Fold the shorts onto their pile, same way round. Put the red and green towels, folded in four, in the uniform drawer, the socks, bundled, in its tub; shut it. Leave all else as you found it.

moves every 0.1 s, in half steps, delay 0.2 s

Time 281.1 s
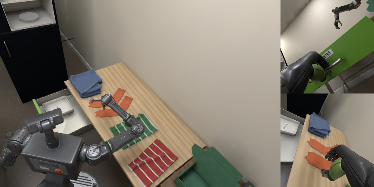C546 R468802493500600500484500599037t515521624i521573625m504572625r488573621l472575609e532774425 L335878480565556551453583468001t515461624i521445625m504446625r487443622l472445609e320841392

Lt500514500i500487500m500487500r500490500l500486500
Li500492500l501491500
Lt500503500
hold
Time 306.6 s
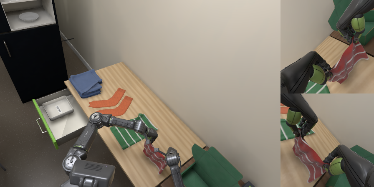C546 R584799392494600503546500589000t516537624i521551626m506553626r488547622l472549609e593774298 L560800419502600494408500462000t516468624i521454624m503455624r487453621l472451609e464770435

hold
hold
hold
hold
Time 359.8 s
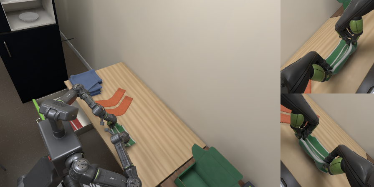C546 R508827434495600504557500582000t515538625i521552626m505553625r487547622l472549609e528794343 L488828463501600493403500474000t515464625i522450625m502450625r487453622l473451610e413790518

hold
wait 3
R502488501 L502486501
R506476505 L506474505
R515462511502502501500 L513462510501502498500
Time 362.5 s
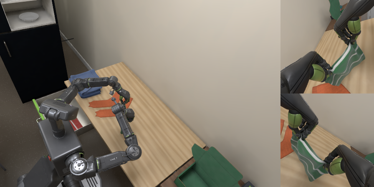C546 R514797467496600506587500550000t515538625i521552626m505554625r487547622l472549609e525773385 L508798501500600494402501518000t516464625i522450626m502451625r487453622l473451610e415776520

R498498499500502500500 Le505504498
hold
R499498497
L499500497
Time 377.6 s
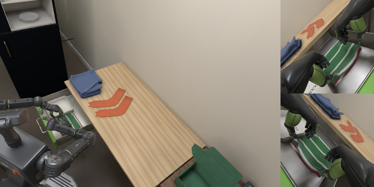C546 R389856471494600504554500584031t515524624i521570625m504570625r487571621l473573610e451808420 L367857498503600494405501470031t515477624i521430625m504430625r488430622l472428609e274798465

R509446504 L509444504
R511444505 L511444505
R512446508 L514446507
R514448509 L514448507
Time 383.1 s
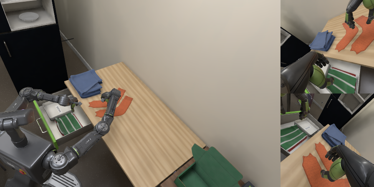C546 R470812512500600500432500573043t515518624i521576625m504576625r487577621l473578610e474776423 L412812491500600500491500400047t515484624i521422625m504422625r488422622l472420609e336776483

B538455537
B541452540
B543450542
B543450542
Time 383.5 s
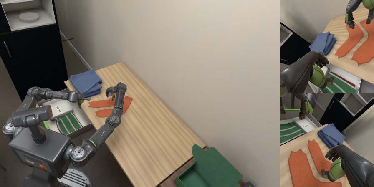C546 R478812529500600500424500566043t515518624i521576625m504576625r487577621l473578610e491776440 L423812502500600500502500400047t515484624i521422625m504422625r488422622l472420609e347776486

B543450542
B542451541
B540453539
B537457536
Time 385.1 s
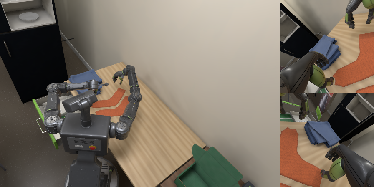C546 R489812577500600500409500542043t515518624i521576625m504576625r487577621l473578610e528776498 L444812536500600500529500404047t515484624i521422625m504422625r488422622l472420609e376776500

hold
hold
hold
R502508496 L503508499
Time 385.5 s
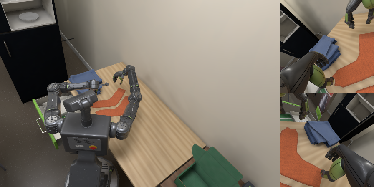C546 R489812577500600500409500542043t515518624i521576625m504576625r487577621l473578610e528776498 L444812536500600500529500404047t515484624i521422625m504422625r488422622l472420609e376776500

R503520495 L505520498500502500500e500500500
R506532492500498500500 L508534497e500494500
R507538490 L510542498500502500500e500506500
R509544491500498500500 L510546498e506520501
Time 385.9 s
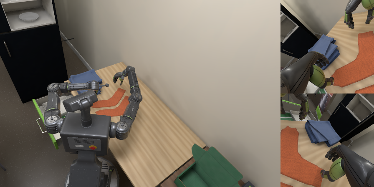C546 R490815577500600500409500542043t515518624i521576625m504576625r487577621l473578610e528777498 L445815536500600500528500404047t515484624i521422625m504422625r488422622l472420609e376777500

R509544491 L510548498500502500500
R507544490500498500500 L510546498500504500500
R507542490 L512544499
R507544490 L510548498500502500500
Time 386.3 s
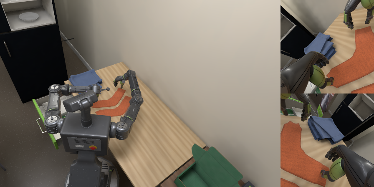C546 R492825576500600500409500541043t515518624i521576625m504576625r487577621l473578610e531783496 L447826536500600499527499404047t515484624i521422625m504422625r488422622l472420609e377780500

R508544493502498501500 L510548498503502499500
R508544493 L510546498503502499500
R507542490501498498500 L511544496500504500500e512520499
R506534492 L508536497e509512500
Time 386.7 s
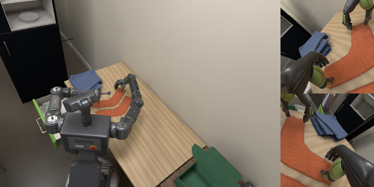C546 R494835574499600500408499540043t515518624i521576625m504576625r487577621l473578610e533789495 L450837536500600500525500403047t515484624i521422625m504422625r488422622l472420609e379786500

R505522494500498500500 L505526498
R500510496 L503512499
R497500496
hold
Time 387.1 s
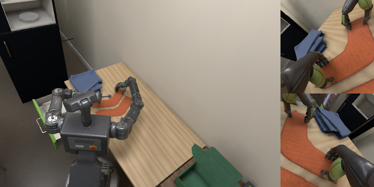C546 R495843573500600500408500538043t515518624i521576625m504576625r487577621l473578610e533793494 L452844536500600500523500403047t515484624i521422625m504422625r488422622l472420609e381789500

hold
hold
hold
L499496497
R499496497
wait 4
R497500496 L498502499
R497504496 L498504499
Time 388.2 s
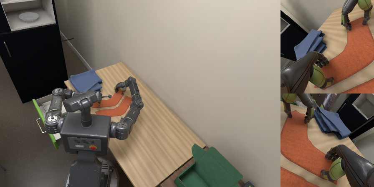C546 R495842574500600500408500538043t515518624i521576625m504576625r487577621l473578610e533793494 L452844536500600500523500403047t515484624i521422625m504422625r488422622l472420609e381790500

R499506497 L499504497
R499504497 L499504497
R499502497 L499506497
R499504497 L498504499
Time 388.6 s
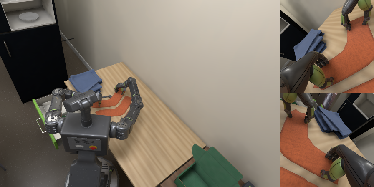C546 R495844574500600500408500538043t515518624i521576625m504576625r487577621l473578610e533794494 L452845536500600500523500403047t515484624i521422625m504422625r488422622l472420609e381790500

R499504497 L498504499
R499504497 L498504499
R499506497 L499504497
L499506497
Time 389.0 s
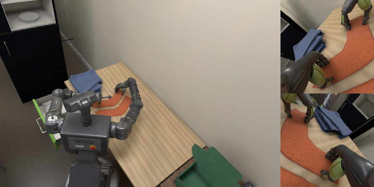C546 R495845574500600500408500538043t515518624i521576625m504576625r487577621l473578610e532794494 L452846536500600500523500403047t515484624i521422625m504422625r488422622l472420609e381791500

Ri500501500
Rm500502500 Lm500500501
Ri500502501m500502501
Lt501500501m499499501
Rm500502501 Li501500501
R500506496
Rm500502501
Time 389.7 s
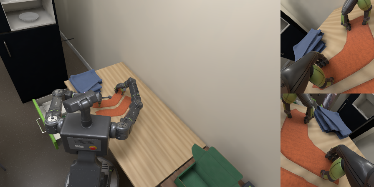C546 R495845574499600501408499538043t515518624i521576626m504576625r487577621l473578610e532794494 L452846536500600501523501403047t515484624i521422625m504423625r488422622l472420609e381791500

hold
Ri501502500m500502501
hold
Lm500499501
Li500500499
Lt501499499m501499500
hold
Rm500503501
Ri500501500
Lt501499500m500499501
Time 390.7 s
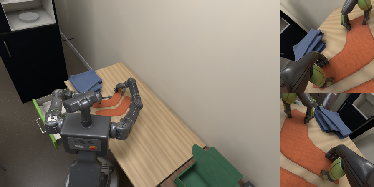C546 R495845574499600501408499539044t515518624i521576626m504576625r487577621l473578610e532794494 L452847536500600500523500403046t515484624i521422625m504422625r488422622l472420609e381791500

Rt500505500i500495500m500496500r500495500l500497500 Lt501495501i500504501m500504501r500505500l501504500
Rm500495500 Lt500495500
Ri500495500r500495500l500497500 Li500504500m500505500r500505500l500504500
Rt500504500i500494500m500495500r500495500l500497500 L499506497t500495500i500506500m500505500r500505500l500504500
Rm500495500r500495500l500497500 Li500506500m500505500r500505500l500504500
Rt500503500i500494500r500495500l500496500 Li500505500m500505500r500505500l500504500
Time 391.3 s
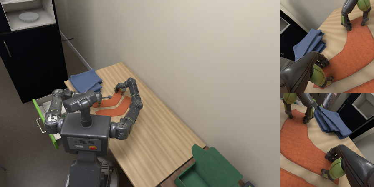C546 R494845574499600501408499538036t515522624i521573626m504572625r488572621l473576610e532794494 L452846536500600501523501403040t515481624i521425626m504426625r488426622l473424609e381791500

Rt500504500i500494500m500495500r500495500l500496500 Lt500496500i500506500m500505500r500505500l500504500
R502508496t500504500i500494500m500496500r500495500l500496500 L497504496t500495500i500506500m500505500r500505500l500504500
Rt500504500i500494500m500496500r500495500l500495500 Li500506500m500505500r500505500l500505500
Rt500504500i500494499m500496500r500495500l500495500 L499506497t500495500i500507500m500505500r500506500l500505500
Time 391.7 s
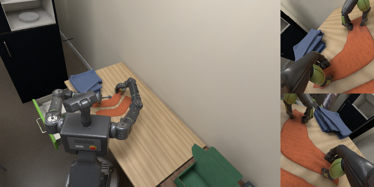C546 R494845574499600501408499538028t515524624i521567626m504567625r488566621l472571610e532794494 L452846536500600501523501403032t515478624i521431626m504431625r488432622l472428609e381791500

Rt500504500i500493499m500496500r500495500l500494500 Lt500495500i500507500m500505500r500506500l500505500
R504506495t500505500i500494500m500496500r500495500l500494500 Lt500495500i500507500m500505500r500506500l500506500
Rt500505500m500496500r500495500l500494500 Lt500495500i500507499m500505500r500506500l500506500
Rt500505500i500495500m500496500r500495500l500494500 Lt500495500i500508499m500505500r500506500l500506500
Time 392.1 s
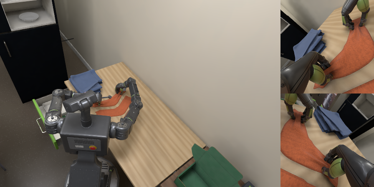C546 R494845574499600501408499538018t515528624i521561625m504561625r488560621l472565610e532794494 L452846536500600501523501403020t515473625i521438626m504437625r488439622l472434609e381791500

Rt500505500i500494500m500496501r500495500l500494500 Lt500494500i500507500m500505500r500506500l500506500
Rt500505500i500494500m500496501r500495500l500494500 Lt500494500i500505500m500505500r500506500l500506500
Rt500506499i500494499m500495500r500495500l500494500 L497504496t500494500i500506499m500505500r500506500l500506500
Rt500507500i500493499m500494500r500495500l500494499 Lt500493500i500507498m500505500r500505499l501506500
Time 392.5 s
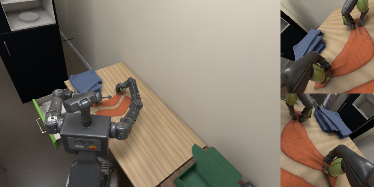C546 R495845574499600501408499538008t515533625i521556626m504557625r487554622l472558610e532794494 L452846536500600501523501403008t515467625i521446626m504443625r488446622l472442610e381791500

Rm500494500l501495499 L499506497t500493500m500505500l501506500
Rt500503499i499498499m500495500 Lt500496499m500505499
Rt501513496i499492497m500497498 Lt501493498i499503499m500501499
Rt502528489i498484494m500493496 L497506496t502477492i498511496m500505497
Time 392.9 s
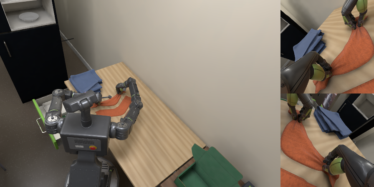C546 R494845574499600501408499538002t515535626i522552626m504551626r487548622l472550609e532794494 L452846536500600500523500403000t515464626i522449626m504448626r488453621l472449610e381791500

Rt505541480i497477490m501490494 Lt504464483i497519491m500509495
Rt505543477i497476488m501489494 Lt506457476i497524488m501512493
R502506496 Lm501511494
hold
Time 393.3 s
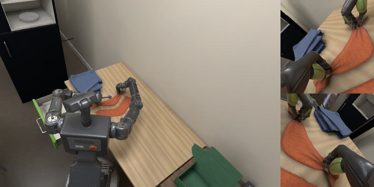C546 R495845574500600501408499538000t515536625i522551626m504550625r487547622l473549609e532794494 L452846536500600500523500403000t514462625i522449626m504449625r488453621l473451610e381791500

Rt505542477i497475488m501489494 Lt506459477
Lt506459477
R501506498
hold
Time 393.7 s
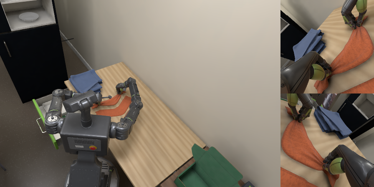C546 R495845573500600500408499538000t515537625i521552626m504550625r487547622l473549609e532794494 L452846536500600500523500403000t514461625i521449626m502451624r488453621l473451610e381791500

hold
L496506498
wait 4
L496504498
hold
hold
L496506498
hold
hold
hold
L496504498
hold
hold
R501498498 L496498498
R501490498 L496488498
R501476498 L498476499
R502464496 L499466497t506459477
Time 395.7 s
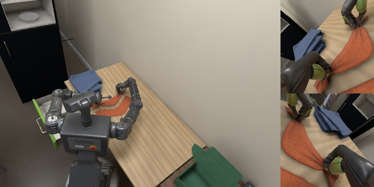C546 R495844574500600500408500538000t515537625i521552626m505550625r487547622l473549609e532794494 L452846536500600500523500403000t514461625i521448626m502451624r488453621l473451610e381791500

R500460496 L500462496
R500462496 L500462496
R503464493 L501464494
R506468487 L505466489
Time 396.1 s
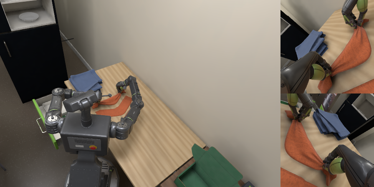C546 R495839574500600500408500538000t515537625i521552626m505550625r487547622l473549609e534792494 L452840536500600500523500403000t514460625i521448626m502451624r488453621l473451610e381788500

R511472481 L512470484
R514476476 L516476476e515482505
R516480475 L517482473e514488504
R516484475 L516484475
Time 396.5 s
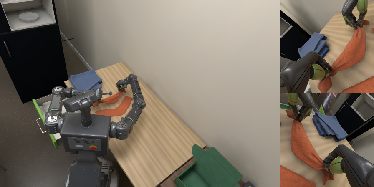C546 R497832571500600500408500538000t515537625i521552626m505550625r487547622l473549609e538790493 L453833534500600500523500403000t514460625i521448626m502451624r488453621l473451610e382786501

R513488477 L513488477
R509490482 L508492484
R502494490 L504496491
hold
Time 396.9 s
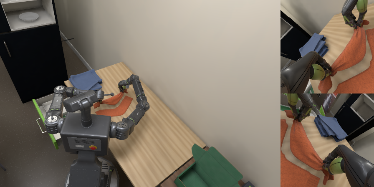C546 R500829566500600500408500538000t515537625i521552626m505550625r487547622l473549609e545790489 L457830529500600500523500403000t514460625i521448626m502451624r488453621l473451610e386784502

hold
hold
hold
hold
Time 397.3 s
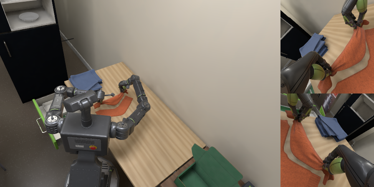C546 R501828565500600500408500538000t515537625i521552626m505550625r487547622l473549609e546790488 L458830528500600500523500403000t514460625i521448626m502451624r488453621l473451610e387784502

hold
R503496493 L502496492
R507496486 L507496486
R512494479 L512496479e512484503
R516494475 L516496475e520468505
R517494473 L518494471e520466505
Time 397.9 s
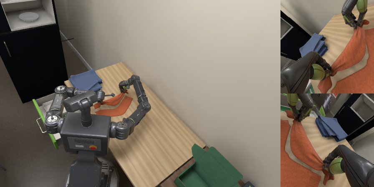C546 R502828564500600500408500538000t515537625i521552626m505550625r487547622l473549609e548791487 L459830527500600500523500403000t514460625i521448626m502451624r488453621l473451610e388784502

R517496473e526498481 L518494471e521472503
R515496472 L517496473e519484502
R515494472 L515496472e522490501
R517498473 L515498472e522488501
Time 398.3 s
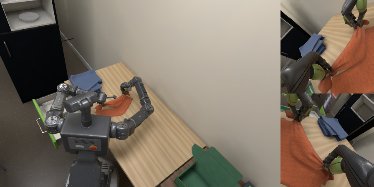C546 R506828559500600500408500538000t515537625i521552626m505550625r487547622l473549609e554791483 L463829521500600500523500403000t514460625i521448626m502451624r488453621l473451610e392777503

R517498473 L517498473e526480501
R517496473 L517498473e525482498
R517496473 L517498473e529480498
R517500473 L518500471e525476498
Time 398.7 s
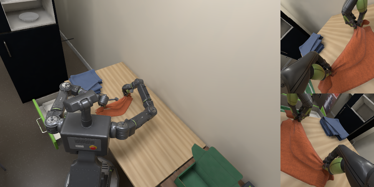C546 R510827553500600500408500538000t515537625i521552626m505550625r487547622l473549609e560791478 L467829515500600500523500403000t514460625i521448626m502451624r488453621l473451610e397774503

R516498475 L517498473e528482498
R517506473 L517504473
R516504476 L516508475
R512514479 L511516481
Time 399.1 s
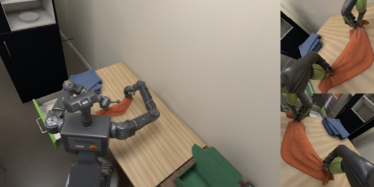C546 R514828547500600500408500538000t515537625i521552626m505550625r487547622l473549609e565792473 L471829510500600500523500403000t514460625i521448626m502451624r488453621l473451610e403770503

R507518486 L507518486
R500524496 L500524496
R493524506 L493526506
R489526510 L488526512
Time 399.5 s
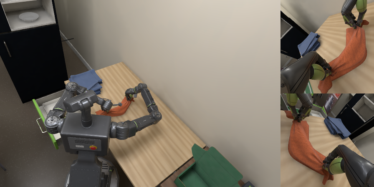C546 R517831543500600500408500538000t515537625i521552626m505550625r487547622l473549609e568793468 L474832506500600500523500403000t514460625i521448626m502451624r488453621l473451610e408772502

R489526510 L488526512
R489524510 L488524512
R488522512 L488522512
R489518510 L489518510
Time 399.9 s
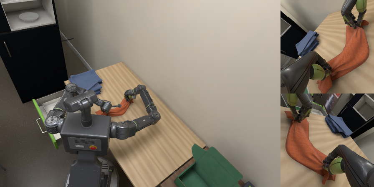C546 R516837545500600500408500538000t515537625i521552626m505550625r487547622l473549609e566795470 L473839508500600500523500403000t514460625i521448626m502451624r488453621l473451610e406776502

R492512507 L490512506
R495504502 L494504504
hold
hold
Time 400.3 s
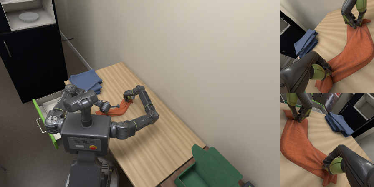C546 R514841548500600500408500538000t515537625i521552626m505550625r487547622l473549609e563797472 L471843510500600500523500403000t514460625i521448626m502451624r488453621l473451610e404778503

L499498497
R498498499i497476488 Lt506460478i497524488l500499500
Rt503527488i499489496m499499498r499509502l497508502 Lt504474488i499512495m502500499r499491502l497492501
Rt500497499i500512501m499515501r499520502l497523503 Lt501504499i500488501m501481502r499479502l496481502
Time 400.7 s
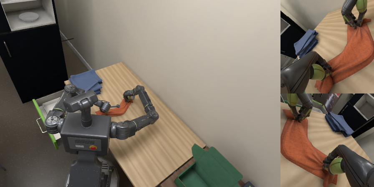C546 R514842548500600500408500538000t515537625i521552626m505550625r487547622l473549609e563798472 L471843510500600500523500403000t514460625i521448626m502451624r488453621l473451610e404778503

Rt500476500i499527500m499531500r500529501l499531501 Lt500527500i499473500m501471501r498468502l499468500
Rt499469500i499527499m500529500r500528499 Lt500534500i499471499m501470500r500472499
Rt500473499i499519498m500518499r501517498 Li499479498m501482499r501483498l502484498
Rt500489499i500510498m500507499r501509498l502508498 Lt500511499i500491498l502492498
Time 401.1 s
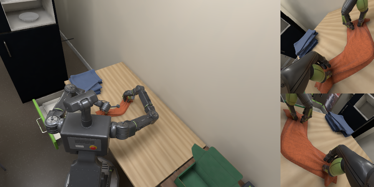C546 R514842548500600500408500538027t515528625i521568627m504570626r487570624l470574611e563798472 L471843510500600500523500403026t515472625i522432627m503430626r486428624l470427611e404778503

Rt500498500 Lr501498499
Ri500502500 Lt500499500i500499500
hold
hold
